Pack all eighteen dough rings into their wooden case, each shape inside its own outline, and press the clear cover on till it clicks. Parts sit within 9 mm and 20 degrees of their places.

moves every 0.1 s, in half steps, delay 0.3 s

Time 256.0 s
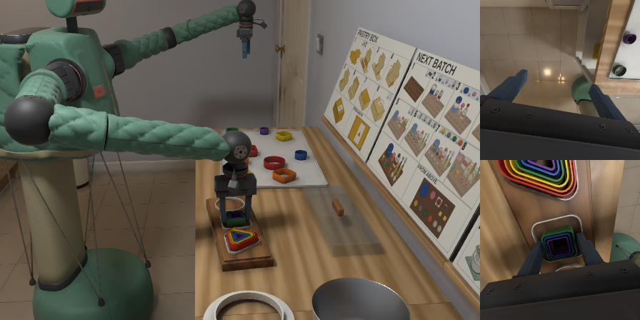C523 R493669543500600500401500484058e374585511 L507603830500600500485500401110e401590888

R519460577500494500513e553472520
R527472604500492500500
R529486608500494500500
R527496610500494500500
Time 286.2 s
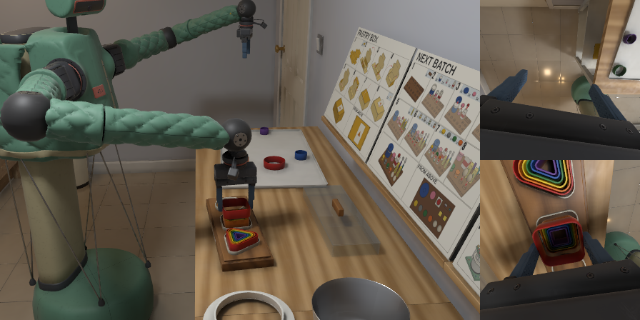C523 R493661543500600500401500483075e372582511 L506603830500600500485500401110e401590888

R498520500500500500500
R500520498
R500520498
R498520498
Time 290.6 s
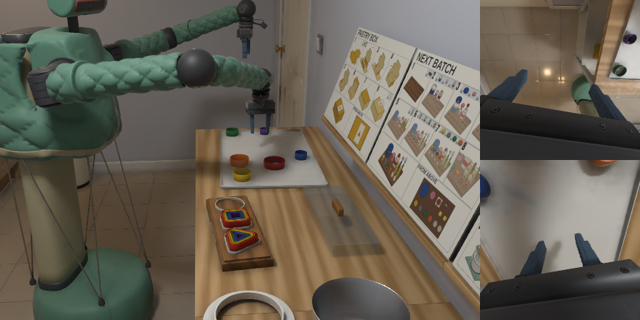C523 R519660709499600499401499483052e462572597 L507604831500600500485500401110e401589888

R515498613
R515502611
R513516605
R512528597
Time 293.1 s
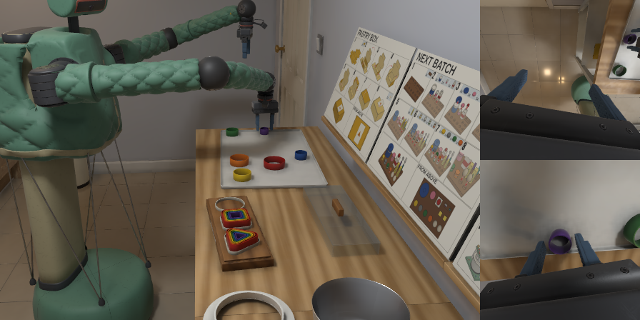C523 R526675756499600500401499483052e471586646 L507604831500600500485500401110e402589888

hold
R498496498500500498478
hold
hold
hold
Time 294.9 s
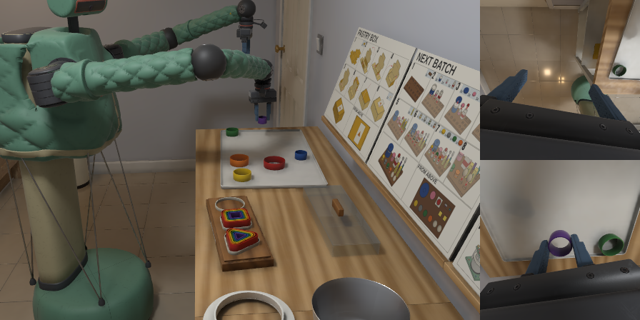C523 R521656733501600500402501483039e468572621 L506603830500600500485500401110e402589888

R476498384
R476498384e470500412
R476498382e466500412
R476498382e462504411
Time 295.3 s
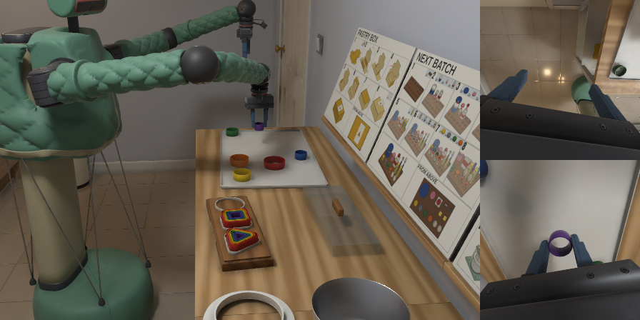C523 R517656713501600500402501483039e464570604 L507603831500600500485500401110e402589888

R476498384e460506415
R476498384e455506417
R476496384e451508417
R474496382e447508418
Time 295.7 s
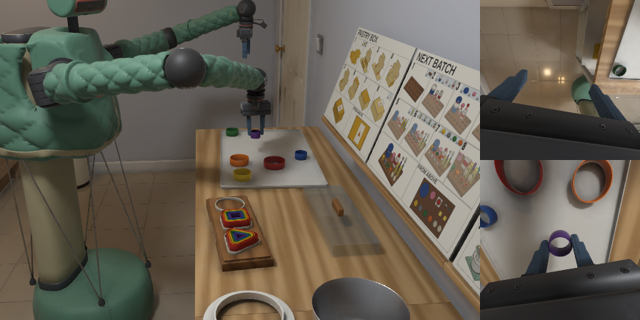C523 R512657685501600500402501483039e453569577 L506603830500600500485500401110e402589888

R474498384e445508422
R475498386e445508428
R476498384e441508430
R476496384
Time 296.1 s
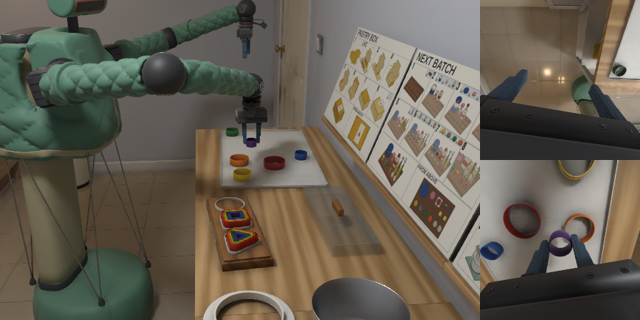C523 R507657661501600500402501483039e440569558 L506603830500600500485500401110e401590888

R477496386
R476498384
R475498386e434510443
R476498382e433512447
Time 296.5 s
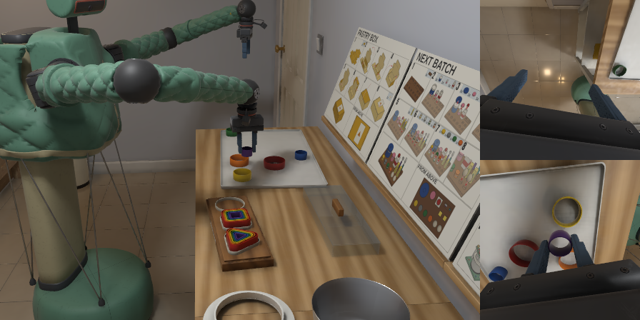C523 R503656640501600500401501483039e429569545 L506603830500600500485500401110e401590888

R476496384e433512451
R476498384e431516453
R475498386e435518460
R476498382e431520459
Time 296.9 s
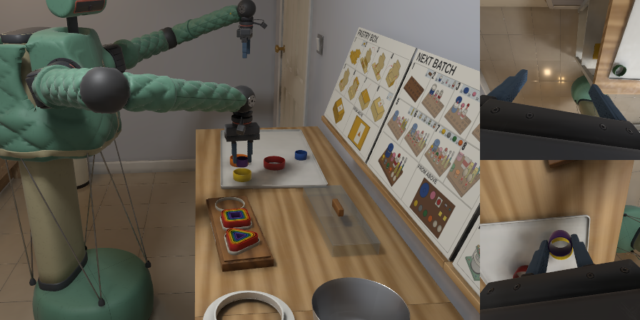C523 R498656613500600500402500483039e407572528 L506603830500600500485500401110e401589888

R476498384e434516466
R475500386
R475504388
R480510406
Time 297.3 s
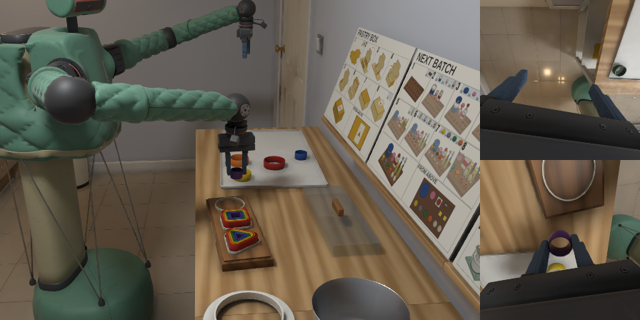C523 R494656592500600500402500483039e394575520 L506603830500600500485500401110e401589888

R486520437
R492518465
R497510486
R498500498
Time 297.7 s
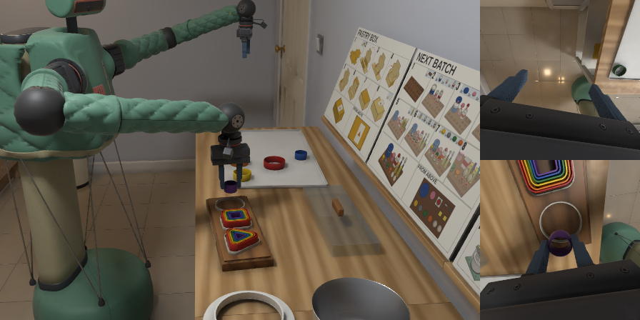C523 R489658571500600500402501483039e379580514 L506603830500600500485500401110e401590888

hold
hold
hold
hold
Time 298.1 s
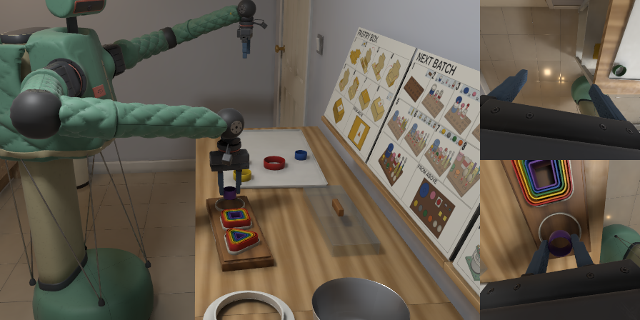C523 R489661568500600500401500483039e377581513 L507604830500600500485500401110e402590888

R498498500
hold
hold
R498498500
Re514494505
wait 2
R498506498
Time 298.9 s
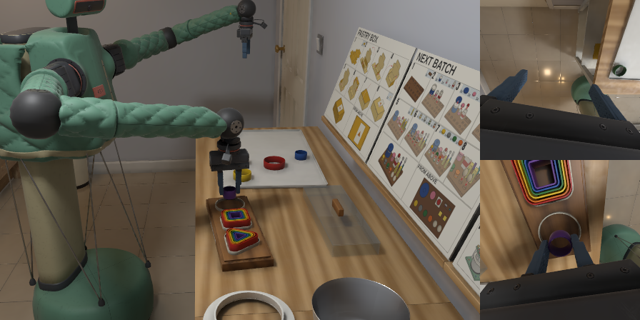C523 R489661569500600500401500483039e377581513 L507603830500600500485500401110e401590888

R500514498
R500522498
R498526498
R498526498
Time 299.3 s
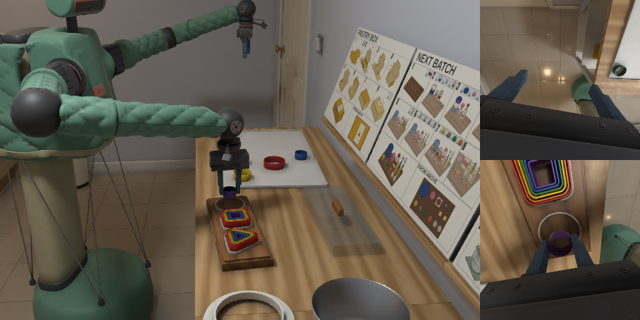C523 R489661569500600500401500483039e377581513 L506603830500600500485500401110e401589888

R496520498
R498512500
R498506500500500500510
R498500500500500500508
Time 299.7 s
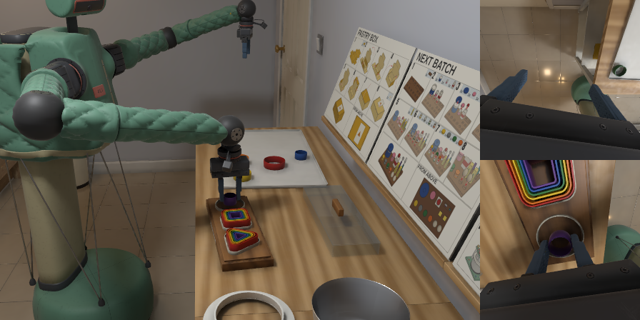C523 R489667568500600500401500483039e378582513 L507603830500600500485500401110e401589888

hold
R498498498
R498494498
R498478498
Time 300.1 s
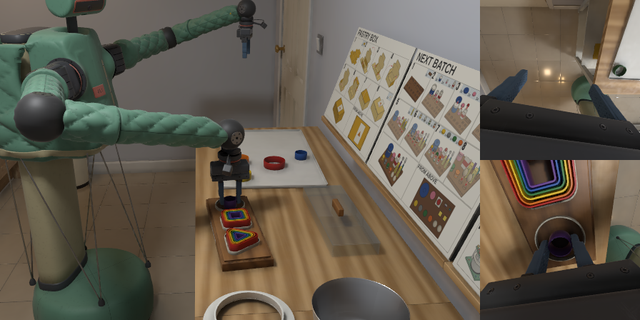C523 R489669568500600500401500483047e379583513 L507603830500600500485500401110e401589888

R502460506e514482507
R520456537
R539462571500500500513
R554478592
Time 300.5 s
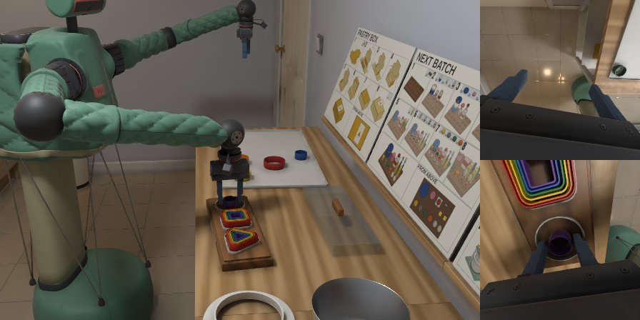C523 R489666568500600500401500483047e379581513 L507603830500600500485500401110e401590888

R558488598e607482551
R558496598e605482555
R556496596e598486557
R556498598e602496563
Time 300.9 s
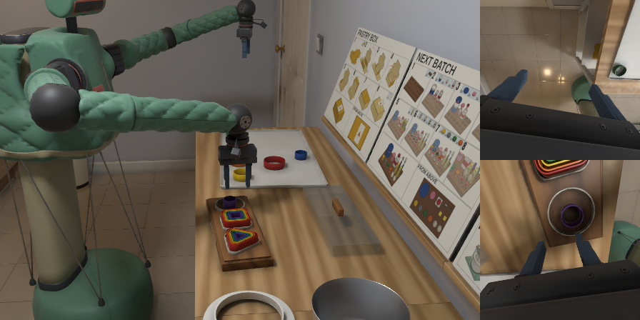C523 R498660584500600500401500483060e395577520 L507603831500600500485500401110e402590888

R556496598e602498569
R556498596e596498570
R558498598e595498576
R558498596e591500580
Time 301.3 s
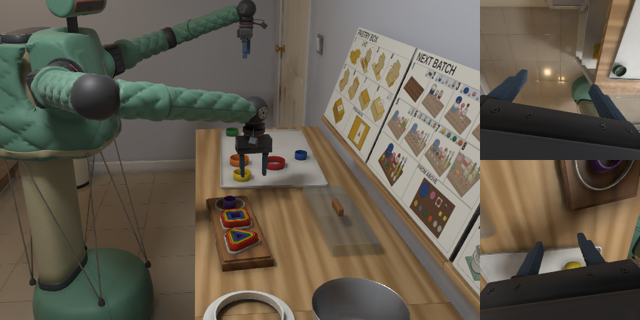C523 R509660602500600500401500483060e409575529 L507603830500600500485500401110e401590888

R558496598
R558496598
R558496598
R556498596e580510595
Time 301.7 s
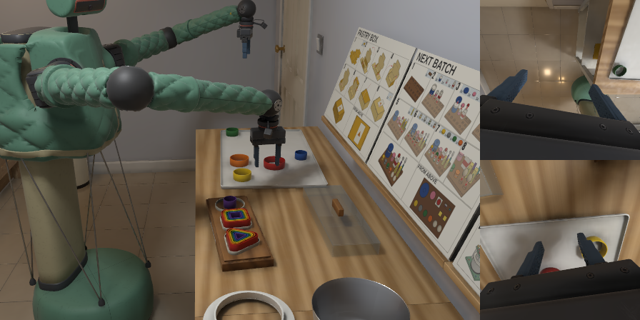C523 R523660625500600500401500483060e431573547 L507604831500600500485500401110e401590888

R556498598e576510599
R556496596e571516601
R558496598e569520607
R558498598e565522611
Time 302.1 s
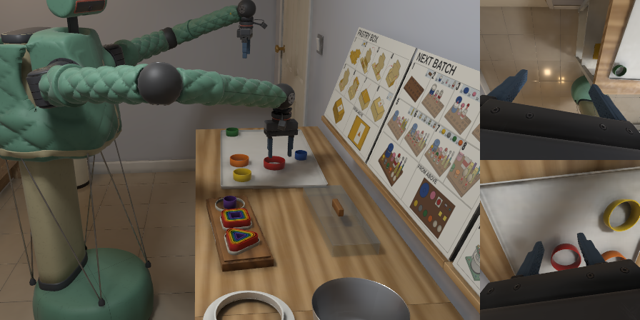C523 R534660643499600500401499483060e443574560 L507603831500600500485500401110e401590888

R556504596e559526612
R554516592
R548528585
R530538554
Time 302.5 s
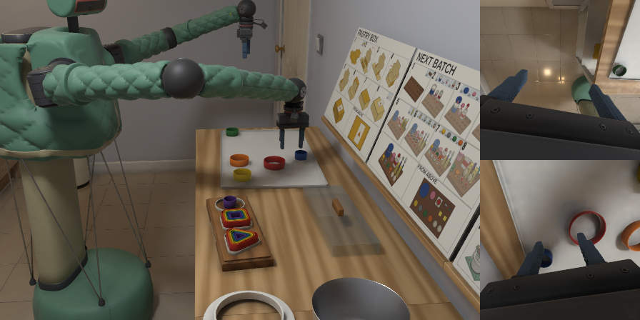C523 R547660664499600500401499483060e455575580 L507604831500600500485500401110e401589888

R514540525
R502524500
R498508498
hold
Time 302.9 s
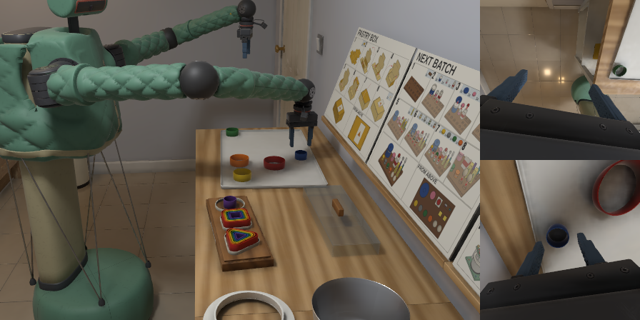C523 R557667682499600499401499483060e464583599 L507604831500600500485500401110e402590888

hold
R498504498
R498514498
R498522498
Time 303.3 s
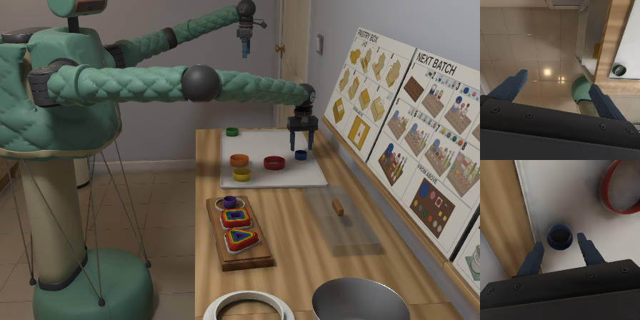C523 R558669682500600500401500483060e465583600 L506603830500600500485500401110e401590888

R498522498
R496516498
R496508500
hold
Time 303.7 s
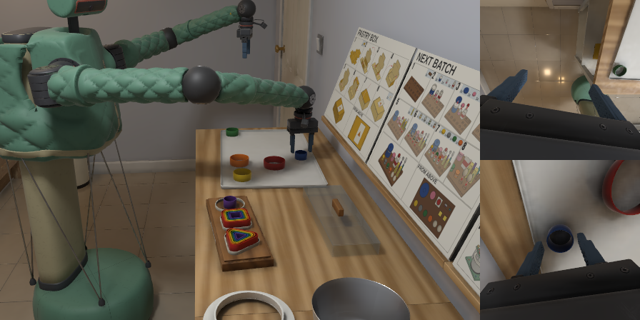C523 R558672682500600500401500483060e465585600 L507604831500600500485500401110e401590888

hold
R498496498500500500478
hold
hold
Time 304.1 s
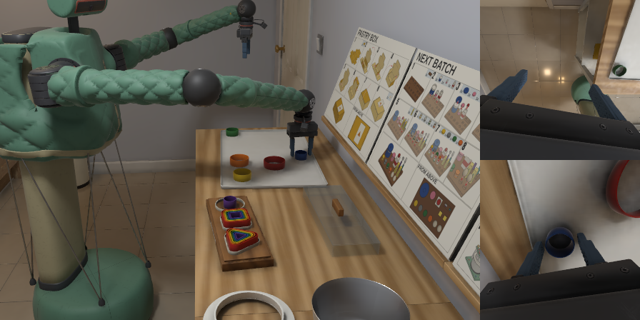C523 R558675682500600500401500483060e465587600 L507603831500600500485500401110e401590888

hold
R498494500
R498476500
R496452496
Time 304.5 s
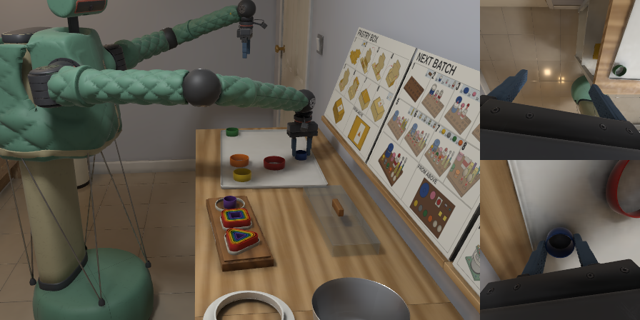C523 R558675682500600500401500483047e465587600 L507603831500600500485500401110e401590888

R485426479
R473416458e486456471
R459428429e474460442
R446456412e465480424
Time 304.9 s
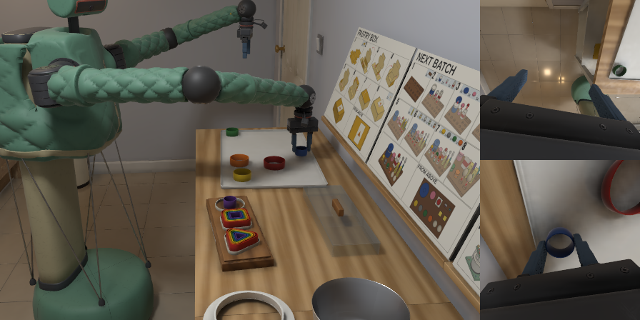C523 R557669682500600500401500483047e465584599 L507604831500600500485500401110e401590888

R439480398e458490413
R437490396
R437498398
R437498398
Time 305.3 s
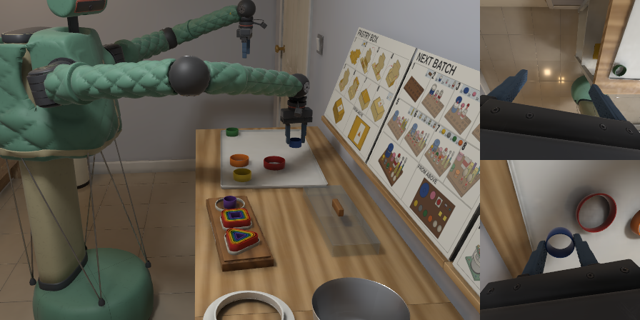C523 R548657667501600500401501483047e458575585 L506603830500600500485500401110e401589888

R435498395
R437498398e443500426
R437498396
R437496398
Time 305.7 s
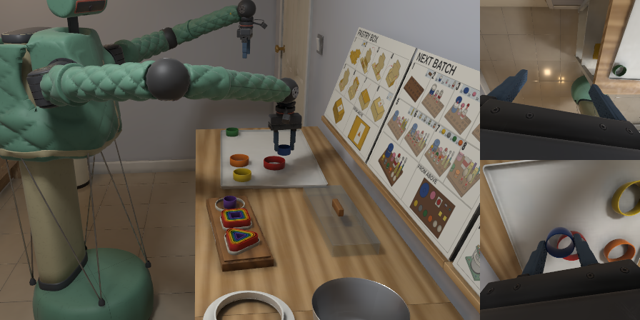C523 R534657643501600500402501483047e442573559 L506603831500600500485500401110e401590888

R437498396
R437498396e430506435
R439498398
R438496400
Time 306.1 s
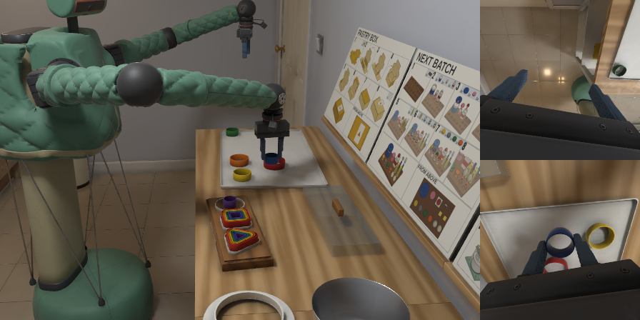C523 R521656622501600500401500483047e425572542 L506603830500600500485500401110e401590888

R437498398
R437498398e421510449
R437498398
R436498400
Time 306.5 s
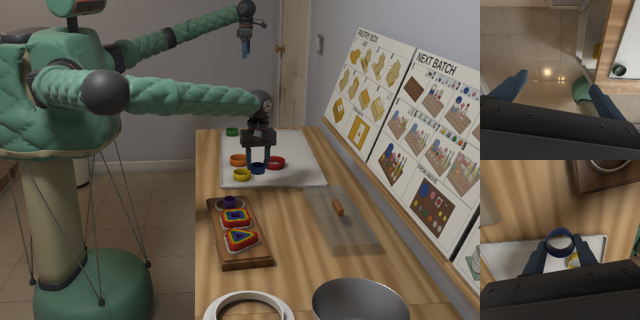C523 R508656601500600500401500483047e407574528 L506603830500600500485500401110e401590888

R437502398
R440508402e422520465
R455516425e449516479
R473520456e477510490
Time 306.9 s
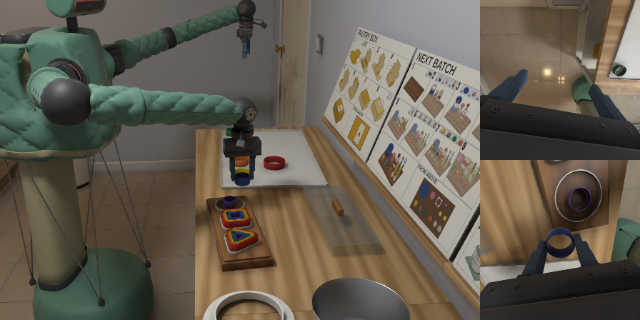C523 R495657580500600500401500483047e387578517 L506603830500600500485500401110e401590888

R487514481e496506498
hold
hold
hold
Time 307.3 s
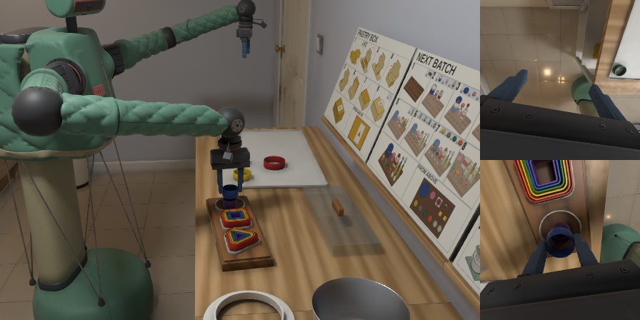C523 R489661568500600500401500483047e378580513 L506603830500600500485500401110e401590888

R498500500
R498502500
R498508500
R498516500
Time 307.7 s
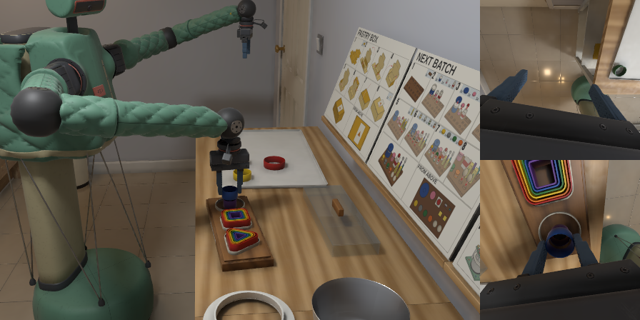C523 R489660569500600500401500483047e377580513 L507603830500600500485500401110e402590888

R498520498
R498522498
R498522498
R498520498
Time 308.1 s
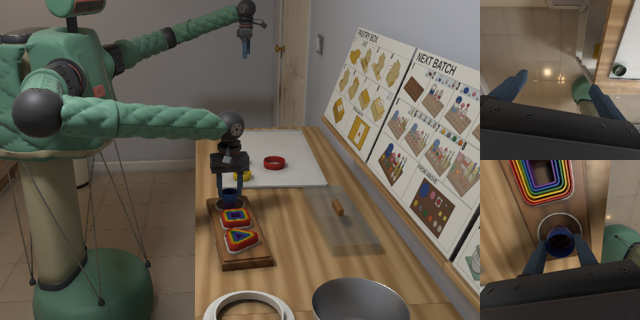C523 R489663569500600500401500483047e378581513 L507603830500600500485500401110e402590888

R498512498
R498506500500500500510
R498502500500500500508
hold
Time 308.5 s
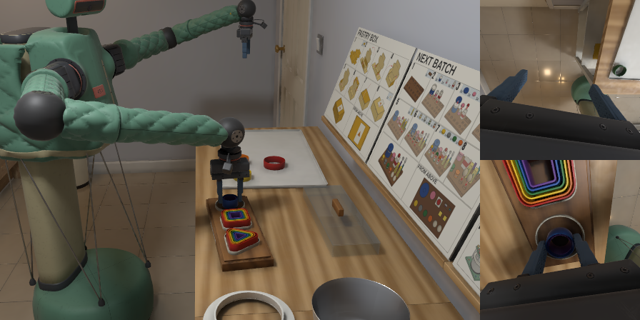C523 R489668569500600500401500483047e379583513 L507603830500600500485500401110e401590888

hold
R496494498
R496476500
R497458508
